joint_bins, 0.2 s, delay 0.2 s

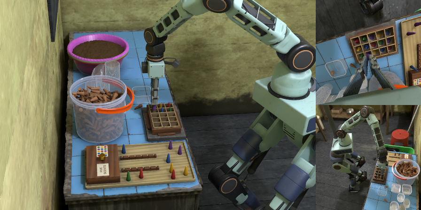R joints 18 49 -39 101 42 46 -57, 374 -365 105, 0 1 -100, 37 93 1, 7. Torso joints 265. Base. Camera 1174 1014 1109, -43 -72 -54, -87 49 3

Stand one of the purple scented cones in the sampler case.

129 129 129 128 129 127 128 13 128 128 128 128
